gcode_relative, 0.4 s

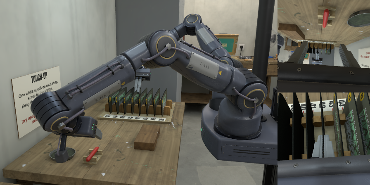R 496 -185 103, 1 63 -78, 100 0 1, 2. L 528 391 106, 0 -81 -58, 100 0 0, 70. Base. Camera 226 1068 415, 20 -95 -24, -98 -20 -1

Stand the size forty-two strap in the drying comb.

T1 G91 G1 X-0.2 Y-0.3 Z-2.9 A0.1 B0.1 C0.0 S15.7
